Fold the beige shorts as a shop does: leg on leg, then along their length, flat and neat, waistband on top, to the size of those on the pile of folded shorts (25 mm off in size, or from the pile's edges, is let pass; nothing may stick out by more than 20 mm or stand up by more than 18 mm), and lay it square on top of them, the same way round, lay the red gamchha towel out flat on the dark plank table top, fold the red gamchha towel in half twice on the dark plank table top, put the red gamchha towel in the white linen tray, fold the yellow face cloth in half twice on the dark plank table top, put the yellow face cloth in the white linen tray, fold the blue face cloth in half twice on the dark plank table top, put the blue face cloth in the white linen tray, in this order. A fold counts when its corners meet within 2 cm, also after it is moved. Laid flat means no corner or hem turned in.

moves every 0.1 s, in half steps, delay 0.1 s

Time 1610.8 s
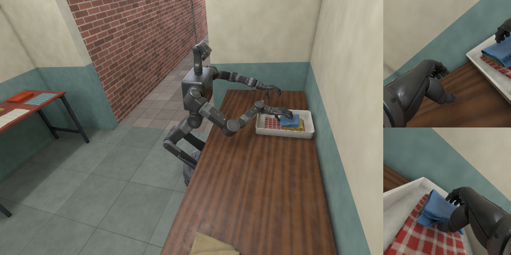C535 R643730570556582485578442475068t515505624i521588625m504588625r487588622l472589609e537709530 L642717630546587480418550527058t515490625i521416626m504416626r487416622l473414609e568699719

R499496511
R499498511
R501496510
R501498510
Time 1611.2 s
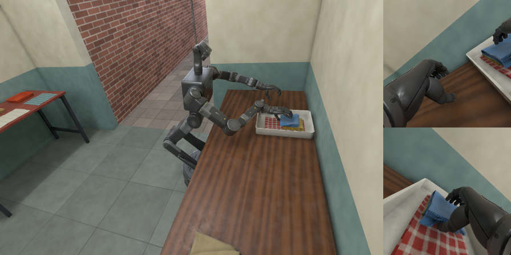C535 R644730572556582485578442475068t515505624i521588625m504588625r487588622l472589609e538709532 L642717631546587480418550527058t515490625i521416626m504416626r487416622l473414609e568699719

R501496510
R500496513
R500496513
R500496513
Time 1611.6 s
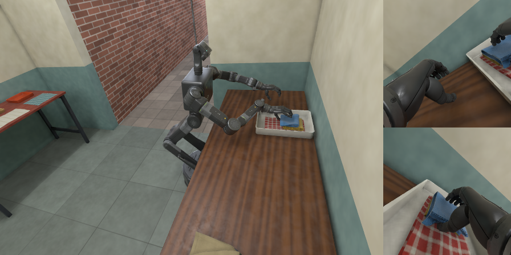C535 R644730575556582485578443475068t515505624i521588625m504588625r487588622l472589609e539709534 L642717631546587480418550527058t515490625i521416626m504416626r487416622l473414609e568699719

R501498510
R501498508
R500498506
R499496503e506492498
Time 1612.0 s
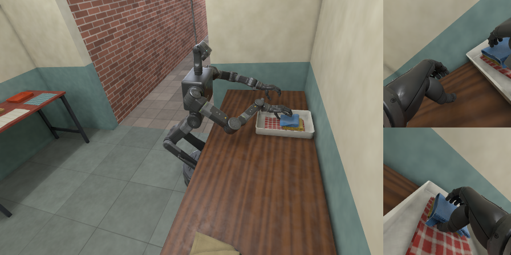C535 R645730577556582485578443475068t515505624i521588625m504588625r487588622l472589609e540709536 L642717631546587480418550527058t515490625i521416626m504416626r487416622l473414609e568699719

Re505492496
hold
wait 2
R498496501
R498494501
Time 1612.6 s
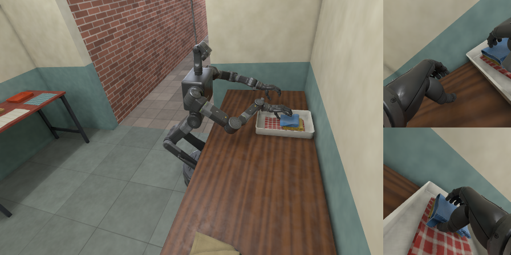C535 R645730578556582485578442475068t515505624i521588625m504588625r487588622l472589609e541708536 L642717630546587480418550527058t515490625i521416626m504416626r487416622l473414609e568699719

R501490502501498502500
R501490502
R501490502
R500494500
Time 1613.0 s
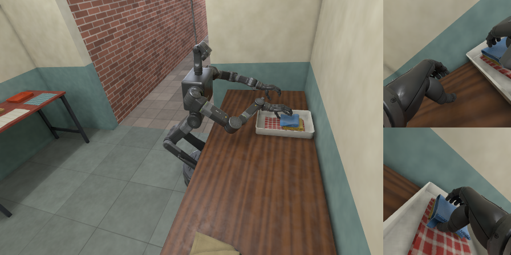C535 R645729578555582486579443475068t515505624i521588625m504588625r487588622l472589609e541708536 L642717630546587480418550527058t515490625i521416626m504416626r487416622l473414609e568699719

R504494499
R506494498
R506494500
R506494498
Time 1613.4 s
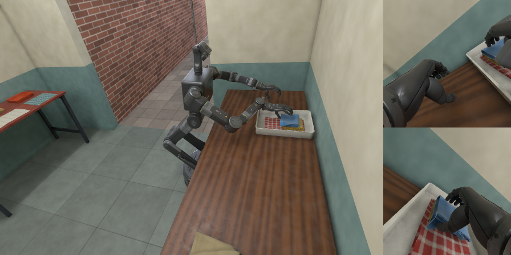C535 R646728578555582486579443475068t515505624i521588625m504588625r487588622l472589609e542707536 L642717631546587480418550527058t515490625i521416626m504416626r487416622l473414609e568699719

R508496498
R510496497
R510496497
R505496496
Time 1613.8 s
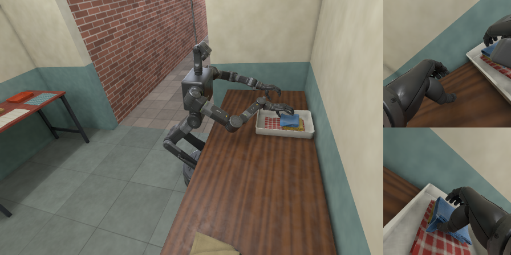C535 R648728578555582486579443475068t515505624i521588625m504588625r487588622l472589609e543707537 L642717631546587480418550527058t515490625i521416626m504416626r487416622l473414609e568699719

R501498497
R499498498
hold
hold
R496496499
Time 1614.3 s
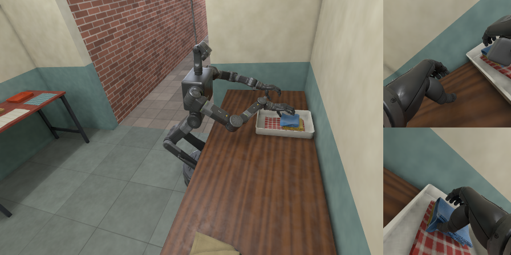C535 R649728578555582486579443475068t515505624i521588625m504588625r487588622l472589609e543706538 L642717630546587480418550527058t515490625i521416626m504416626r487416622l473414609e568699719

R492496501499502498500
R488494502
R486494502
R486494502
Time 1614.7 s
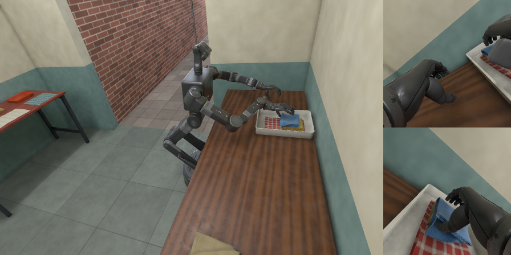C535 R648727578555582485578443475068t515505624i521588625m504588625r487588622l472589609e543707538 L642717630546587480418550527058t515490625i521416626m504416626r487416622l473414609e568699719

R486496502
R486496502
R485498500
R484498501
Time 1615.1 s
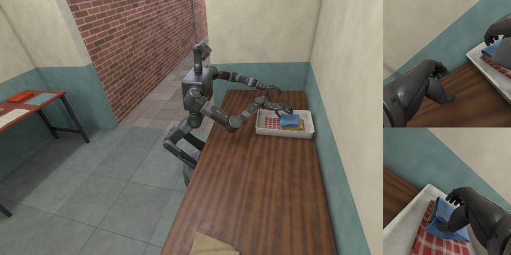C535 R646727579556582485578443475068t515505624i521588625m504588625r487588622l472589609e542707537 L642717630546587480418550527058t515490625i521416626m504416626r487416622l473414609e568699719

R484498501
R484498501
R485498500
R485498500
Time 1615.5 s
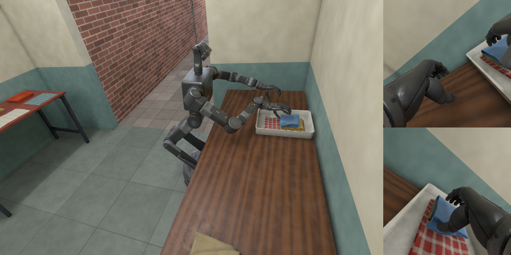C535 R643727579556582485578443475068t515505624i521588625m504588625r487588622l472589609e541709536 L642717631546587480418550527058t515490625i521416626m504416626r487416622l473414609e568699719

R485498500
R485498500
R489498499
hold
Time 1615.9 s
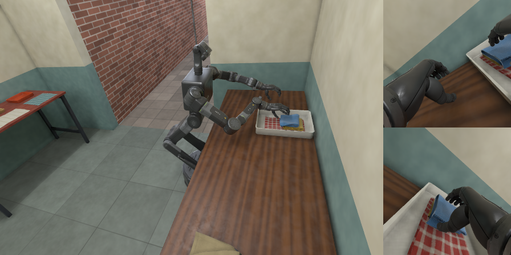C535 R641727580556582485578443475068t515505624i521588625m504588625r487588622l472589609e540710535 L642717630546587480418550527058t515490625i521416626m504416626r487416622l473414609e568699719

hold
R497498499
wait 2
R487496494502500499500
R477494486e489500478
R468494472e480500464
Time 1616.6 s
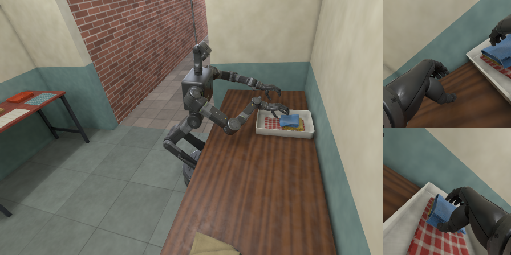C535 R639727579556582486578443474068t515505624i521588625m504588625r487588622l472589609e539710534 L642717631546587480418550527058t515490625i521416626m504416626r487416622l473414609e568699719

R467494462e476500459
R470496453e471502457
R477494448e474498458
R480494445e473496456
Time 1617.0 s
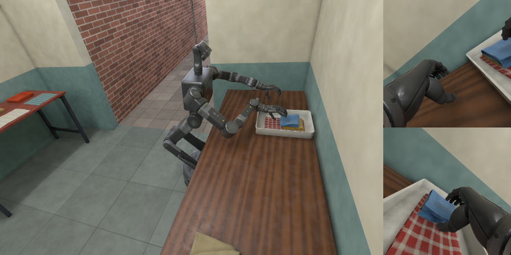C535 R634726571556582486578443474068t515505624i521588625m504588625r487588622l472589609e535710527 L642717630546587480418550527058t515490625i521416626m504416626r487416622l473414609e568699719

R481496447e472494459
R483496455
R487496464
R491498480
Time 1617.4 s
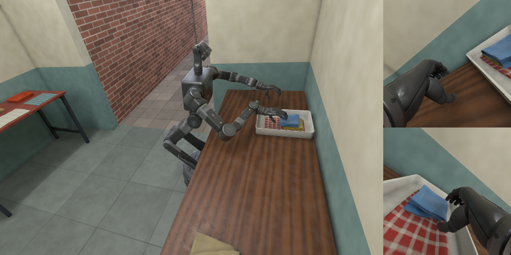C535 R631726562556582486578443474068t515505624i521588625m504588625r487588622l472589609e529709519 L642717630546587480418550527058t515490625i521416626m504416626r487416622l473414609e568699719

hold
hold
R499504498
R501512497
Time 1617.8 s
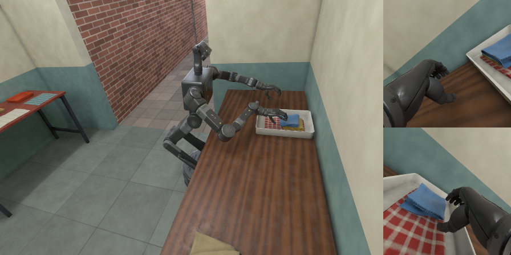C535 R630726560556582486578443474068t515505624i521588625m504588625r487588622l472589609e528709517 L642717631546587480417550527058t515490625i521416626m504416626r487416622l473414609e568699719

R503522497
R507524496
R510522493
R515518493
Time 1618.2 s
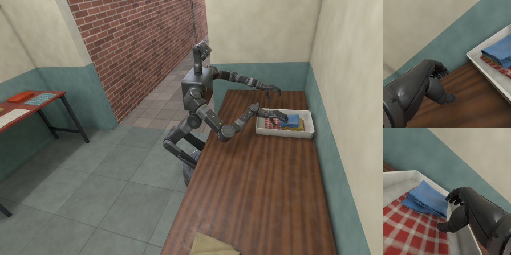C535 R631730560556582486578443474068t515505624i521588625m504588625r487588622l472589609e527710518 L642717630546587480418550527058t515490625i521416626m504416626r487416622l473414609e568699719

R517514493
R518510492
R516504491
R514500491
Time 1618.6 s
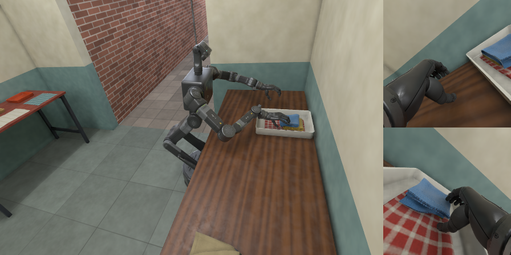C535 R635733558555582486578443474068t515505624i521588625m504588625r487588622l472589609e528711519 L642717630546587480418550527058t515490625i521416626m504416626r487416622l473414609e568699719

Re508492499
hold
hold
R497498499
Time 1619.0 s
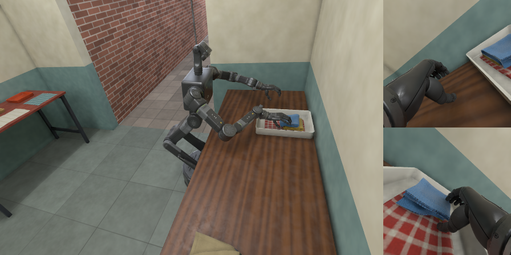C535 R637733558556582486578443474068t515505624i521588625m504588625r487588622l472589609e529710519 L642717630546587480418550527058t515490625i521416626m504416626r487416622l473414609e568699719

hold
R499498498
R501498497
R505498496
R507498496498500501500
R508498498
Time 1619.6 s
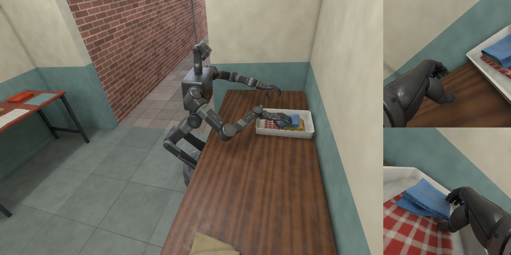C535 R638733557556582486578443474068t515505624i521588625m504588625r487588622l472589609e529710520 L642717630546587480418550527058t515490625i521416626m504416626r487416622l473414609e568699719

R508496498
R506494498
R506490498
R504490501
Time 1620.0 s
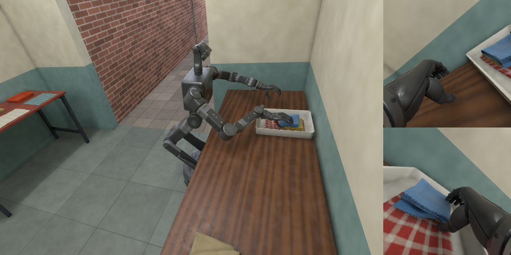C535 R639733557555582485578443475068t515505624i521588625m504588625r487588622l472589609e531709520 L642717630546587480418550527058t515490625i521416626m504416626r487416622l473414609e568699719

R505490503
R504490505t500501500
R504490505
R504492505
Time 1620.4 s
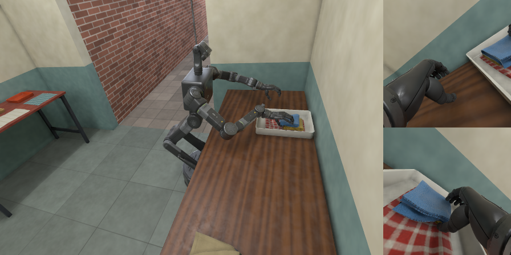C535 R641731558555582485578443475068t515505624i521588625m504588625r487588622l472589609e532709521 L642717630546587480418550527058t515490625i521416626m504416626r487416622l473414609e568699719

R504492505
R504492507
R504492507
R504494507
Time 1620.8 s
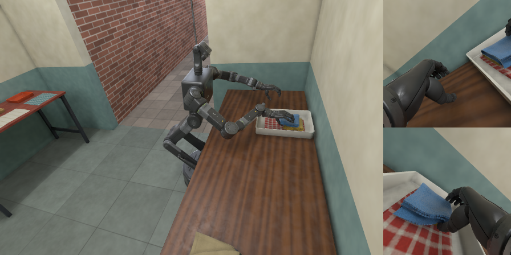C535 R642730559555582485578443475068t515505624i521588625m504588625r487588622l472589609e533708522 L642717630546587480418550527058t515490625i521416626m504416626r487416622l473414609e568699719

R504494507
R502494506
R502494506
hold
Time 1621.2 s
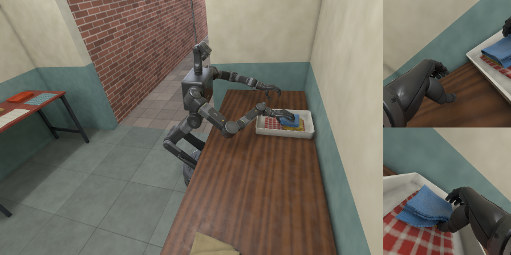C535 R643730561555582485578443475068t515505624i521588625m504588625r487588622l472589609e534708524 L642717631546587480418550527058t515490625i521416626m504416626r487416622l473414609e568699719

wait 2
R498498501
R499498503501498497500
R500500506
R501500508
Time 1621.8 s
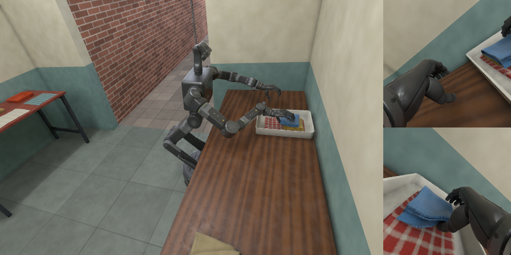C535 R643730561556582486578443475068t515505624i521588625m504588625r487588622l472589609e535708524 L642717630546587480418550527058t515490625i521416626m504416626r487416622l473414609e568699719

R501500508
R501500508
R501498508
R501498508
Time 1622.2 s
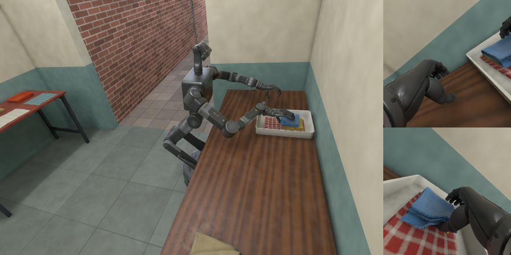C535 R644730563556582486578442475068t515505624i521588625m504588625r487588622l472589609e535708526 L642717631546587480418550527058t515490625i521416626m504416626r487416622l473414609e568699719

R501498508
R502498508
R503498510
R502496508
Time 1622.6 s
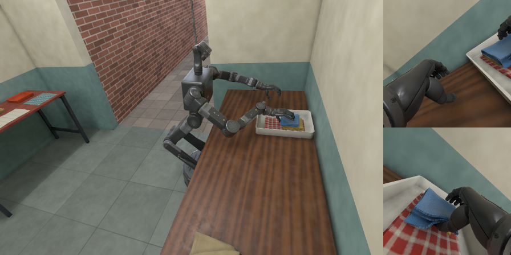C535 R644730565556582486578442475068t515505624i521588625m504588625r487588622l472589609e536709527 L642717630546587480418550527058t515490625i521416626m504416626r487416622l473414609e568699719

R500496506
R499496504e507494502
hold
R498498501
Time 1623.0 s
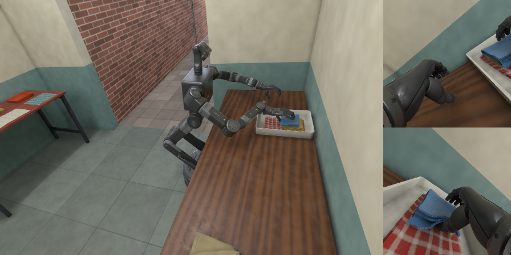C535 R645730567556582486578442475068t515505624i521588625m504588625r487588622l472589609e537708528 L642717631546587480418550527058t515490625i521416626m504416626r487416622l473414609e568699719

hold
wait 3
R497494499
R499490498
R499486498
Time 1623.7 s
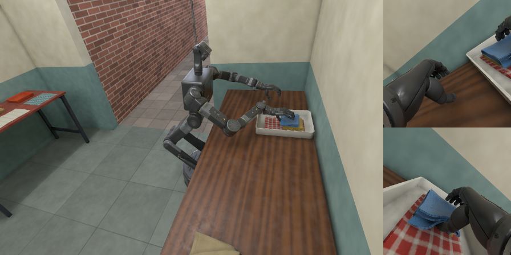C535 R645730567556582486578442475068t515505624i521588625m504588625r487588622l472589609e537708528 L642717630546587480418550527058t515490625i521416626m504416626r487416622l473414609e568699719

R499484498501502502500
R500482500
R500480500500500500500
R499482498499500496500
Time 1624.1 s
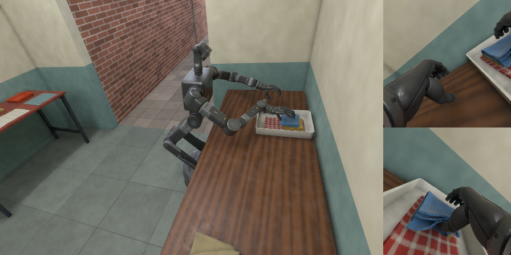C535 R646727567555582486578443475068t515505624i521588625m504588625r487588622l472589609e538707528 L642717630546587480418550527058t515490625i521416626m504416626r487416622l473414609e568699719

R501482496498500494500
R501482497498500492500
R501482497498500492500
R499484498498500492500
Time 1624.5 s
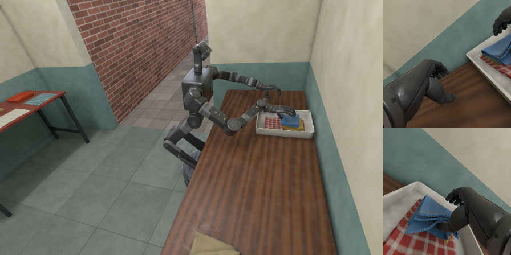C535 R646724566558580485576440475068t515505624i521588625m504588625r487588622l472589609e538706528 L642717630546587480418550527058t515490625i521416626m504416626r487416622l473414609e568699719

R499486498498500494500
R501486497498500494500
R501486497500500494500
R501486497500500494500
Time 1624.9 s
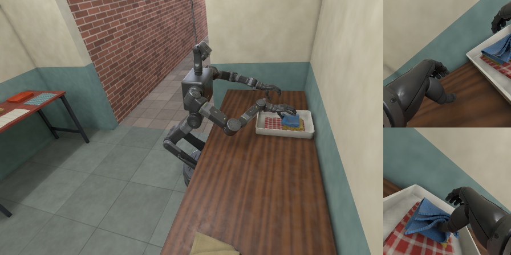C535 R647721566562577484573436476068t515505624i521588625m504588625r487588622l472589609e538706528 L642717630546587480418550527058t515490625i521416626m504416626r487416622l473414609e568699719

R501486497498500494500
R501488497
R500492500499500496500
hold
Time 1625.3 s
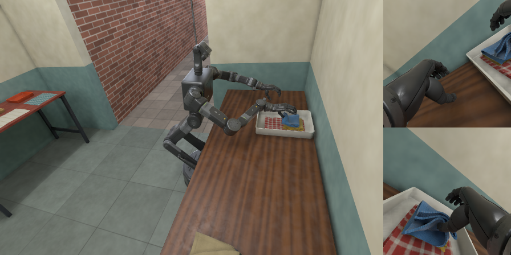C535 R648719566564575483571434477068t515505624i521588625m504588625r487588622l472589609e538706528 L642717630546587480418550527058t515490625i521416626m504416626r487416622l473414609e568699719

R497498499
hold
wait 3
R497500499501500502500
R497502499
